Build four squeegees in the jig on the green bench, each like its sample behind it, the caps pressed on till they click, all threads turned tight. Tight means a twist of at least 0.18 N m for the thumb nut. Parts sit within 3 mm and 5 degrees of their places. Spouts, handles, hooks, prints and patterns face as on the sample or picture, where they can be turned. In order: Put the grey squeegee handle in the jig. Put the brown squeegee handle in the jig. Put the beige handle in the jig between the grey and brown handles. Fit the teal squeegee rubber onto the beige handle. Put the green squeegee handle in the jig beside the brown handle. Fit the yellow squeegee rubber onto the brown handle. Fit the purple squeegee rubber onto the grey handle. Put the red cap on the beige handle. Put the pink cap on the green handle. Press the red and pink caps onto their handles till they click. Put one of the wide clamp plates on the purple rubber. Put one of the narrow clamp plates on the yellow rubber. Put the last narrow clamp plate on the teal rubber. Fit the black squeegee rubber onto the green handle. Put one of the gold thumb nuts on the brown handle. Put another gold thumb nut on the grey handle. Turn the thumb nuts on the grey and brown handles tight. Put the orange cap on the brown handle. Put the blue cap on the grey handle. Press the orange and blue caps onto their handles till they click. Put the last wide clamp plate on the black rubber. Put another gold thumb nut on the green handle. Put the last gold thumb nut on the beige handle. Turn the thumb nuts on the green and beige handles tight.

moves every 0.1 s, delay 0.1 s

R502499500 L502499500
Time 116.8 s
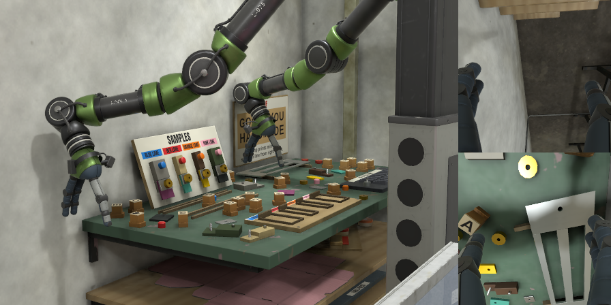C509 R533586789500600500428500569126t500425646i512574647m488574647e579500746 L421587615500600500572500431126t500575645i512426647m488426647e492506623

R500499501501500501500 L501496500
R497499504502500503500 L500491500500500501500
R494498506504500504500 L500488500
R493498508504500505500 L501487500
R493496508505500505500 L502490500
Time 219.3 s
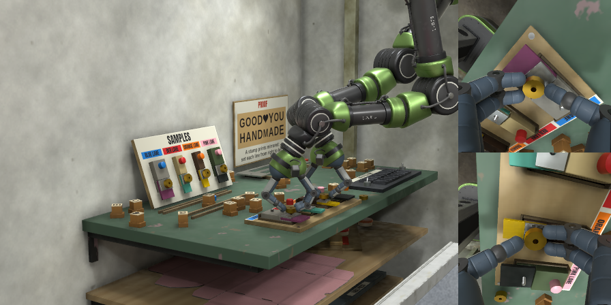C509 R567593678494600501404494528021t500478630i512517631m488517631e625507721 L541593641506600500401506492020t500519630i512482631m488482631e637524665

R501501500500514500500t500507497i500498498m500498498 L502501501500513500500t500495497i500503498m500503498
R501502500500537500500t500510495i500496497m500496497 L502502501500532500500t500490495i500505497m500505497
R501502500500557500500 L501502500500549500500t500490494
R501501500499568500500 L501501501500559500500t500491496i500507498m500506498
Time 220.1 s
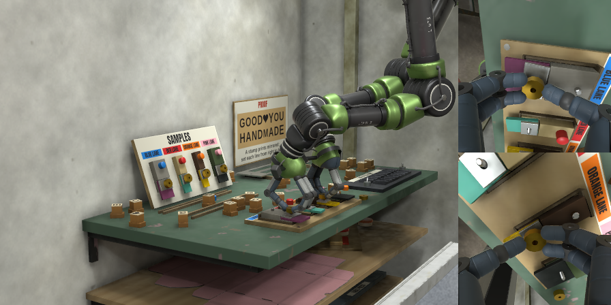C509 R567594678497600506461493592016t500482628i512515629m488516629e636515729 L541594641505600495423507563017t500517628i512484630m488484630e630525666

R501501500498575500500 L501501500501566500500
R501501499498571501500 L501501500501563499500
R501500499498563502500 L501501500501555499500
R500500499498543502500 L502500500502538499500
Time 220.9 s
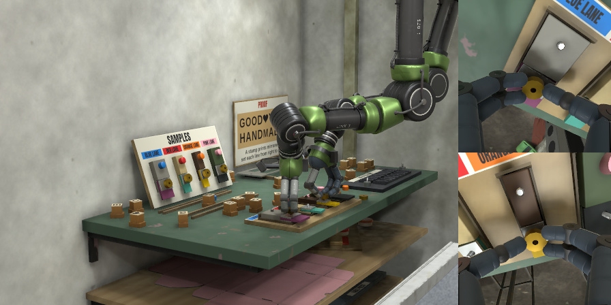C509 R567594678503600503573495568017t500482628i512516629m488516629e650522733 L541594641499600495519506598017t500517629i512484630m488484630e617527660

hold
Rt500506497 Lt500492496
Rt500503499i500497499m500497499 L501500500t500496498i500503499m500503499
R501498500t500499500i500500501m500500501 L501498500t500501500i500500501m500500501
R501497500500487500500t500498500i500502500m500502500 L501497500500487500500t500502500i500498500m500498500
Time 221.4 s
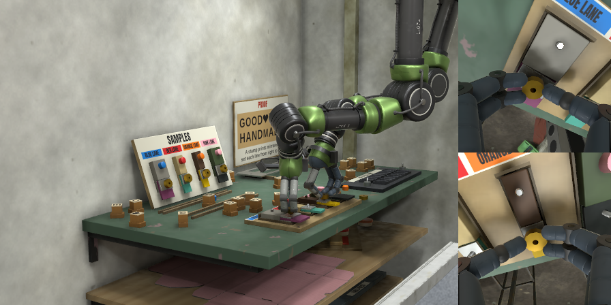C509 R567594678503600503573495568017t500482628i512516629m488516629e650522733 L541594641499600495519505598017t500517629i512483630m488483630e617527660

R502498500500468500500t500498500i500503500m500503500 L501497500499467500500t500503500i500497500m500497500
R502498500501450500500 L501498500499448500500
R502498501500437500500t500499500 L502498500500434500500i500498500m500498500
R502498500500429501500 L501499500500426501500
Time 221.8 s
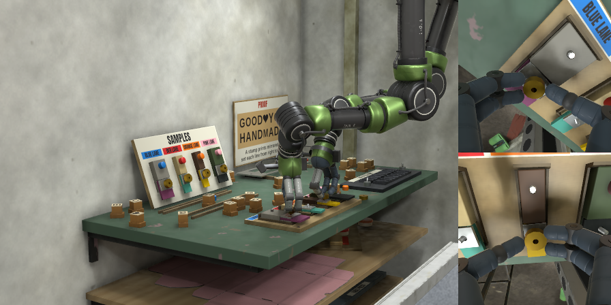C509 R567593678502600506545494589022t500480628i512519630m488519630e648521733 L540593641502600494483507598023t500521629i512481630m488481630e620527662

R501498499499425500500 L501499500500422501500t500501500i500499500m500499500
R501499499499425500500 L501499500500422502500i500499500m500499500
R500499499499429500500 L501499500500427502500
R501499500499433500500 L501499500500432502500t500499500i500502500m500501500
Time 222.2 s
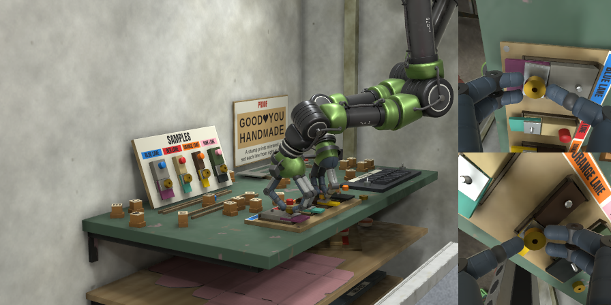C509 R567593678497600506465493594023t500479628i512519630m488519630e639517730 L541593641507600497414507551025t500522629i512480631m488480630e630525666

R501498500500433499500 L500499501500449503500t500496500i500505500m500505500
R502498500500431499500t500500501i500499501m500499501 L499499501499470502500
R502498500500444499500t500504501i500496501m500496501 Lt500501500i500505500m500505500
R503500500500465499500t500499501 Lt500499499i500501499m500500499
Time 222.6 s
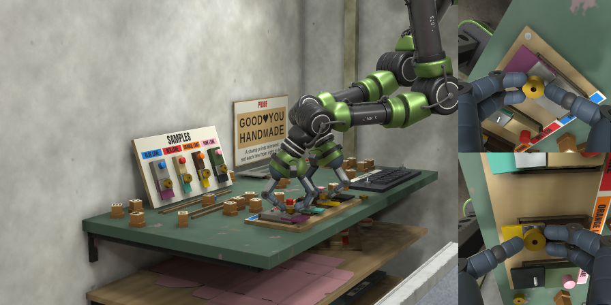C509 R567593678494600502410493544023t500479629i512519630m488519630e628510724 L541593641506600500400506500020t500519629i512483631m488483631e637524666

Rt500499500i500501500m500501500 L502501501500512500500t500495497i500503498m500503498
Rt500502498i500499499m500499499 L502502501500532500500t500490495i500506497m500505497
R501500500500505500500t500507497i500497498m500497498 L502502501500550500500i500506497
R501501500500526500500t500509495i500494497m500494497 L501501501501564500500i500507497m500506498
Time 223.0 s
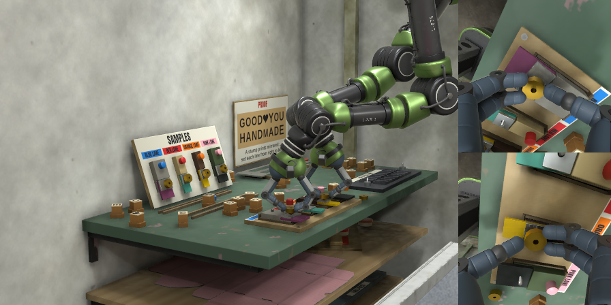C509 R567593678494600501403494524020t500480629i512517630m488517630e624506721 L541594641506600498402507517018t500518628i512484630m488484629e636524666

R500502500500549500500t500506497i500495498m500495498 L501501501501572500500
R501502500500566500500t500505498 L501501501501578501500
R501502500499574500500t500506498i500495498 L501501501502580501500
R502501500498576500500t500507497i500494498m500495498 L501501501502580500500
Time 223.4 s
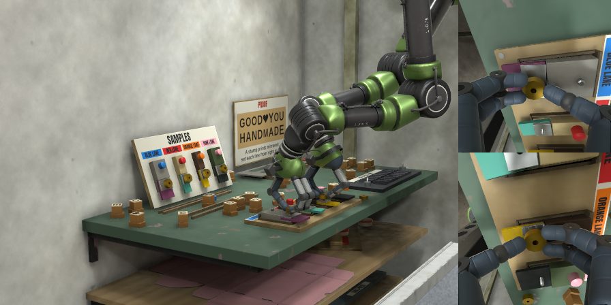C509 R567594678495600504428493569017t500482628i512516630m488516630e628510724 L541594641504600494443507582017t500518628i512484630m488484629e628526665

R501501500498577500500t500508497m500494498 L502500501502575499500t500495498i500505498m500504499
R502501500498577500500 L502499501502553499500t500498500i500501500m500501500
R502501500498577500500 L502498501502525499500t500501500i500499500m500499500
R502501500498573501500t500508496 L501497500501489499500t500502500i500498500m500498500
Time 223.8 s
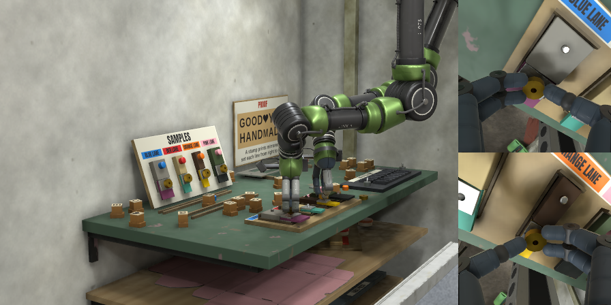C509 R566594678500600507505493600017t500482628i512516630m488516630e641518731 L541594641499600494513506599018t500519628i512484630m488484630e618527661

R502501500498568501500t500507497 L501498500500461500500i500498500m500498500
R501500499498552502500t500503499i500497499m500497499 L501498500500441500500
R501498499t500499500i500500499m500501500 L501498500500430500500t500500499m500499500
R502498499499500501500t500498500i500502500m500502500 L501498500500428501500
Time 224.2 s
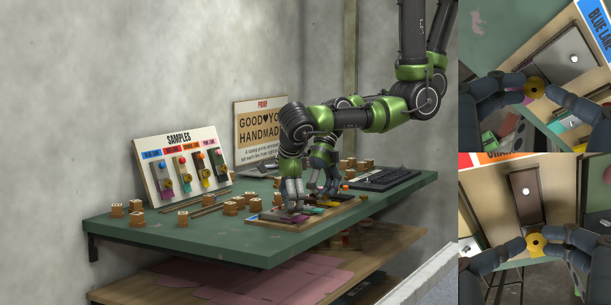C509 R566593678504600504568494573017t500482628i512516630m488516630e649522733 L541593641502600494473506596022t500521628i512482630m488482630e621527662

R502498499500471501500t500497500i500503500m500503500 L501499501500430501500t500499500i500498500m500498500
R501498500500451500500 L501499501500433502500t500500501
R501498500500441500500 L501499500500435502500m500499500
R501499500499438500500i500502500m500502500 L501499500500437502500t500502502i500501501m500501501
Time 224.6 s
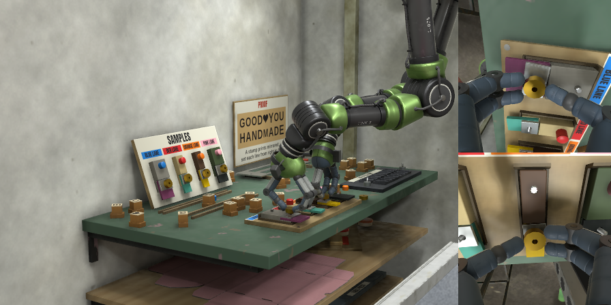C509 R567593678502600506544494590023t500479628i512519630m488519630e648521733 L541593641506600497413507548023t500521628i512480630m488480630e631525666

R501499499499433501500 L500499500500451502500i500505501m500504501
R501499500499428501500m500501500 L500499501500470502500i500505500
R501498499499423500500 L500500501t500499500i500502500m500502500
R501498500500422500500t500500501i500499500m500499500 Lt500496498i500501499m500502499
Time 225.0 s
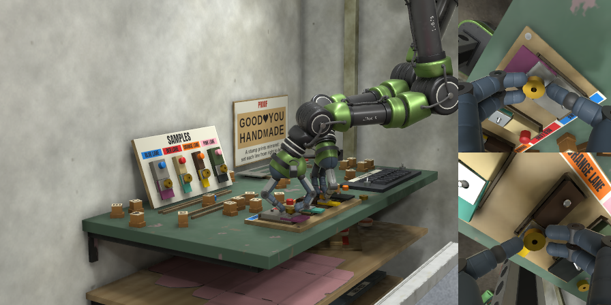C509 R567593678497600506470494595025t500479628i512520630m488520630e640518731 L541593641506600500400506500022t500522630i512484631m488483631e637524666

R501498500500438499500t500503501i500496500m500496500 L501501501500513500500t500492496i500503497m500504497
R502499500500462499500t500499501 L501501501500533500500t500490494i500506496m500506496
R502500500i500496500m500496500 L502501501500550500500m500506497
Rt500501500i500501500m500501500 L501501501500564500500t500492497i500506498m500507498
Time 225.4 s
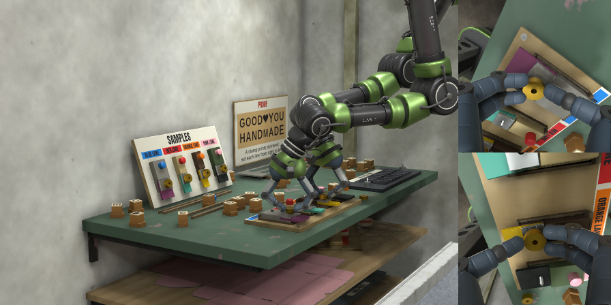C509 R567593678495600503419494559021t500479629i512517630m488517630e629511725 L541594641506600499402506517017t500518628i512485629m488484629e636524666

R502500500500505500500t500506498i500498499m500498499 L501500501500572500500
R501501500500527500500t500510496i500496498m500496498 L501500501501577501500
R500502500500551500500t500510494i500494497m500494497 L501500501501579501500
R501502500499569500500t500507496 L502500501502580500500
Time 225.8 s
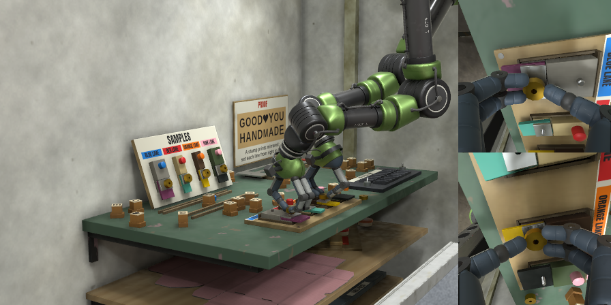C509 R567594678495600504427494568017t500483628i512516629m488516630e629511725 L541594641504600494443507582017t500518628i512485629m488484630e628526665

R501502500499577500500t500508496i500494498m500493498 L502500501502575499500
R501501500498579500500 L502500501502553499500
R501501500498579500500 L502501501501529499500
R501501500498575501500
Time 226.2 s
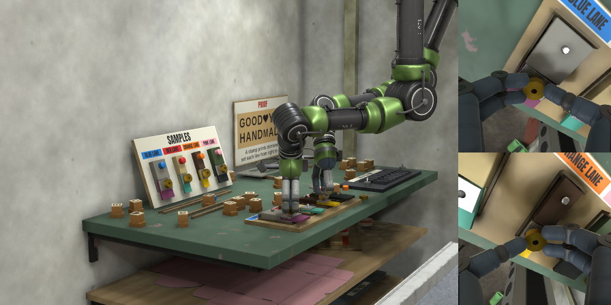C509 R567594678500600507502493600016t500483628i512516629m488516629e640518731 L541594641499600494514506599017t500518628i512485630m488484630e618527661

R501501500498570501500
R501501499498554502500
R501501499498533502500
R501501499
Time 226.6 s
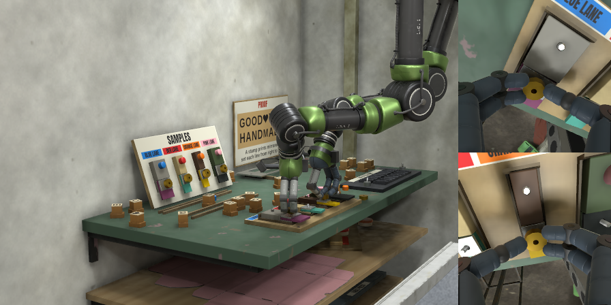C509 R567594678504600504567494574016t500483628i512516630m488516630e648521733 L541594641499600495520506598017t500518628i512485630m488484630e617527660

hold
hold
hold
R501500500t500505498i500495498m500495498 L502499500t500495497i500504498m500505497
R502498500500497500500t500501500i500498500m500498500 L502498500500496500500t500498499i500501499m500502499
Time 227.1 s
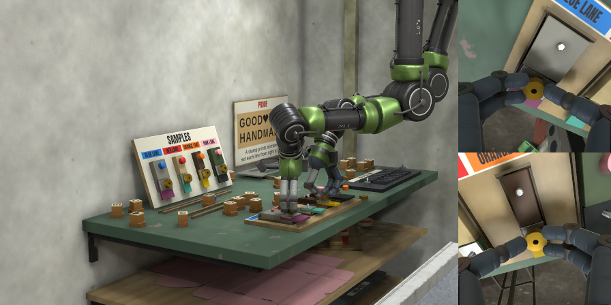C509 R566594678504600503573495568016t500483628i512516630m488516630e650522733 L541594641499600495520506598017t500518628i512485630m488484630e617527660

R502498500500480500500t500499500i500501500m500501500 L501497500500479500500t500501500i500499500m500499500
R502498500500461500500t500498500i500502500m500502500 L501497499500459500500t500502500i500498500m500498500
R502498500500444501500t500498500i500503500m500503500 L501497500500441500500t500503500i500497500m500497500
R502498500500433501500 L501498500500430500500
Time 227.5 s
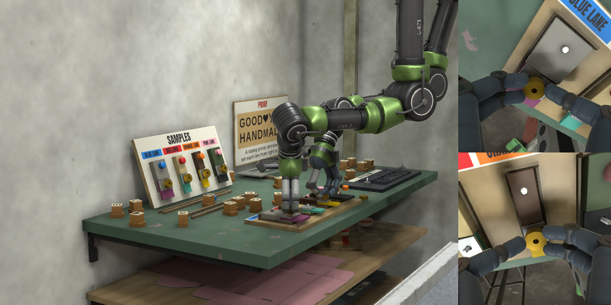C509 R567593678504600505560494580019t500481628i512517630m488517630e649522733 L540593641500600494502506600020t500520629i512484630m488482630e619527661

R501499500499427501500t500499499 L501499500500424501500
R500499499499424500500 L501499500500422501500
R500499499499426500500 L501499500500424502500t500499500i500497500m500499500
R501498499499431500500 L500499500499429502500
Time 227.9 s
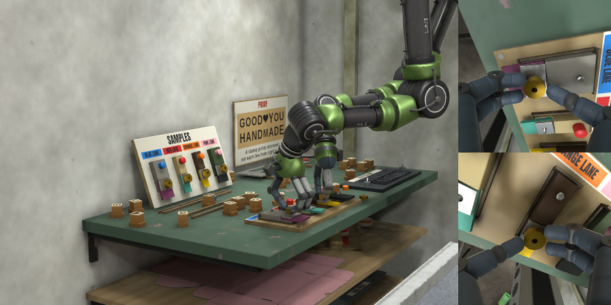C509 R567593678499600506487494599023t500480628i512519630m488519630e641518731 L541593641506600496429507570024t500522629i512482630m488480630e629526666

R502498500499434500500 L500499500499438502500t500496501i500504501m500505500
R502498500500433499500 L500499501499457502500t500501501i500504501m500505500
R502499500501434499500t500502502i500496500m500496500 L500499501
R502499500501452499500 Lt500498499i500500499m500501499
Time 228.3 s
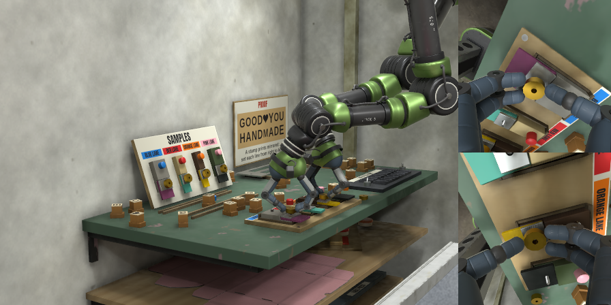C509 R567593678494600503422494562023t500480627i512519630m488519630e630511725 L541593641507600499400507506021t500520629i512483631m488482631e636524666

R502500500500473499500t500498502i500496501m500496501 L500500501500502501500t500494497i500501498m500502498
Rt500501500i500500499m500499500 L501501501500520500500t500491496i500503498m500504498
Rt500505496i500498498m500498498 L502502501500539500500t500494497
R501501500500512500500t500510494i500496497m500496497 L502502501500556500500t500497500i500501500m500503499
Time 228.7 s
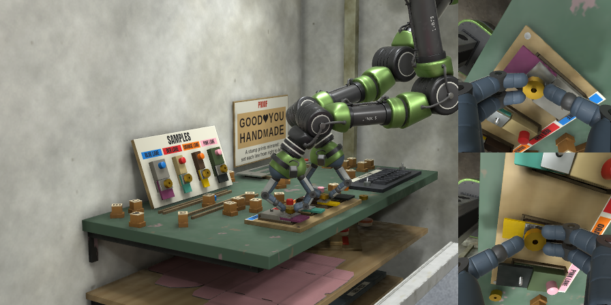C509 R567593678494600501403494525020t500479630i512516631m488516631e624506721 L540594641506600499400506504018t500518628i512484629m488483630e637524666

R501502500500536501500i500495498m500495497 L501501501501567500500i500502500m500504499
R501502500500557500500t500508496i500494498m500494497 L501501501501575500500t500496498i500502499m500505498
R501502500499570500500 L501501501501579500500t500494497i500503499
R501501500499575499500 L501501501502580500500t500493497m500506498
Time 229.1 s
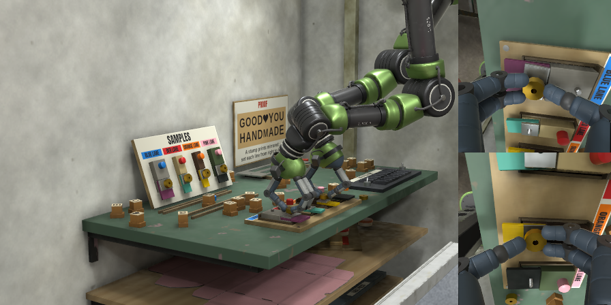C509 R567594678494600503415493551017t500482628i512516629m488516629e627509723 L541594641505600495425507565017t500518628i512485629m488483630e630526666

R501501500498577500500 L502500501502580500500t500493497i500504499
R501501500498578500500m500494498 L502499501502567499500t500496498i500502499m500503499
R502501500498578500500 L502498501502543499500t500501500i500500499m500501500
R502501500498575500500 L502497501501510499500t500502500i500498500m500499500
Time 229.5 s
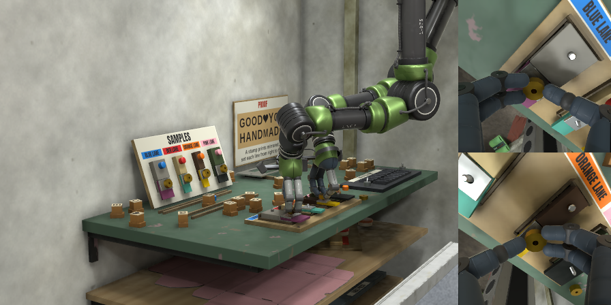C509 R566594678498600507481493598017t500482628i512516629m488516629e639517730 L540594641499600493501507600017t500518628i512485629m488483630e619527661

R502501500498571501500 L502497500500477500500t500503500i500497500m500497500
R501500499498563502500t500505498i500496499m500495499 L501498500500452500500
R501499499498544502500t500502500i500499500m500499500 L501498500500435500500
R501498499498519502500t500499500i500501500m500501500 L501498500501428500500i500497500
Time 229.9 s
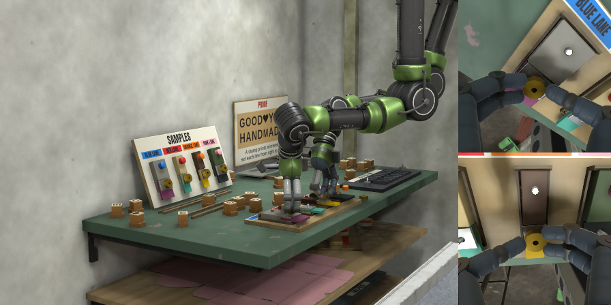C509 R567594678504600506558493582017t500482628i512516629m488516630e648521733 L541593641500600494493506600022t500521628i512483629m488481630e620527662

R502498499499488501500t500498500i500502500m500502500 L501498500500428501500t500500501i500497501
R502498500500462500500 L501499500500432502500
R502498500500446500500 L501499501500435502500t500500501m500499501
R501498500500439500500 L501499501500436502500
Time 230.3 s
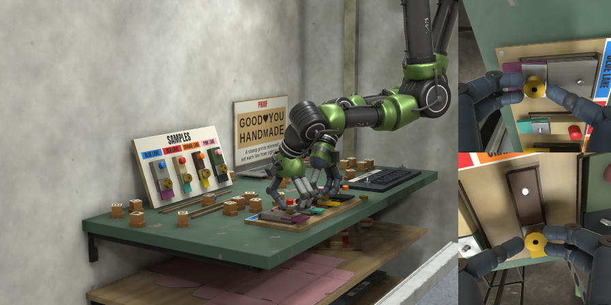C509 R567593678503600505559494580021t500480628i512518630m488518630e649522733 L541593641505600496424507565024t500521629i512480630m488480630e630526666

R501499499499436501500 L500499501500441502500t500499501i500504501m500504501
R500499499499431501500 L499499501500458502500t500500501m500505500
R501499499499426500500 L500500501i500505500m500505500
R501498500500422500500 Lt500498499i500501499m500501499
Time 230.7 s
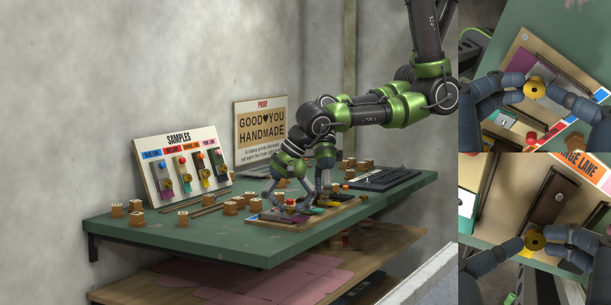C509 R567593678499600506493494600022t500479628i512518630m488518630e641519731 L541593641506600500400506505022t500521630i512482631m488482631e636524666

R501498500500426499500t500503502i500496501m500496501 L501500500500502500500t500494497i500502498m500502498
R502498500499448499500 L501501500500520500500t500491495i500504497m500505497
R502499500499472499500t500499500i500501500m500500499 L501502500500539500500t500492496
Rt500503497i500499499m500498498 L502502501500556500500t500495498i500503499
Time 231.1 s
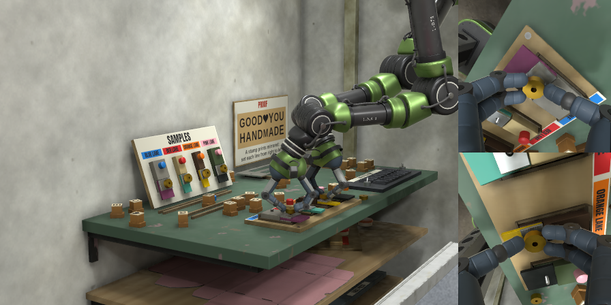C509 R567593678495600503424494564019t500480630i512516631m488517631e630511725 L541594641506600500400506504017t500518628i512484629m488483630e637524666

R502501500500497500500i500499498 L501501501500568500500t500494498i500504499
R501501500500512500500t500503498i500499499m500499499 L501501501501575500500t500494497m500506498
R500502499500537500500t500503499i500497499m500497499 L501501501501579501500t500493496i500505498
R500502500500559500500t500504499m500496499 L501501501502581501500t500492496m500507497
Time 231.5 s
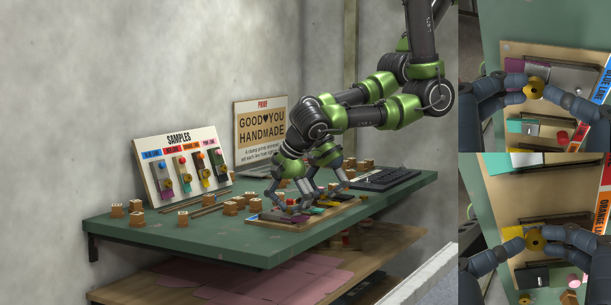C509 R567594678495600503419495559018t500481628i512516630m488517630e628510725 L541594641505600495425507565017t500518628i512485629m488484630e630526666

R501502500500573500500t500505498i500496499 L502500501502581500500
R502501500499578500500t500506498m500495499 L502500501502567499500
R502501500498580500500t500507497i500495498m500495498 L501500501502543499500
R502501500498577500500t500508497i500494498m500494498 L501500501502521499500
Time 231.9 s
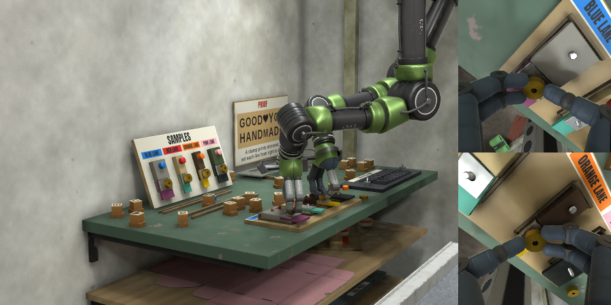C509 R566594678498600507478493597017t500482628i512516630m488516630e638517730 L541594641500600493501507600016t500518628i512485629m488484630e619527661

R502501500498573501500
R501501499498565502500
R501501498498546502500i500494497
hold
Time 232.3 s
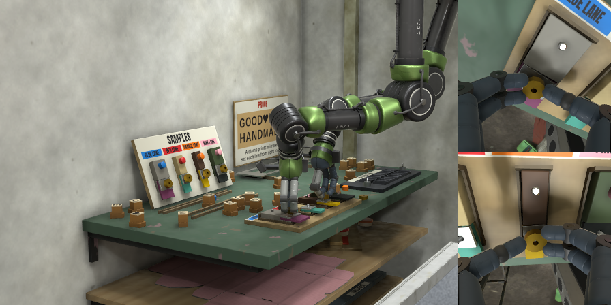C509 R567594678504600505556493582017t500482628i512516630m488516630e648521733 L541594641499600494518506598016t500518628i512485629m488484630e617527660

hold
hold
hold
hold
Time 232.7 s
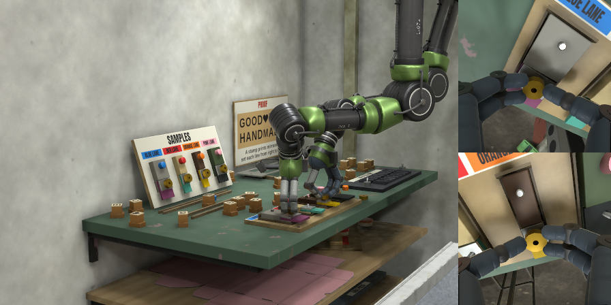C509 R566594678503600503573495568017t500482628i512516630m488517630e649522733 L541594641499600494519506598017t500518628i512485629m488484630e617527660

R502499500t500503499i500496499m500496499 L501499501t500496499i500503499m500504499
R502498500500497500500t500499500i500499500m500499500 L501497501500497500500t500499500i500501500m500501500
R502498500500480500500t500499500i500502500m500501500 L501497500500480500500t500501500i500498500m500499500
R502498500500461500500t500497500i500503500m500503500 L501497500500460501500t500503500i500497500m500497500
R502498500500444501500 L501498500500442501500
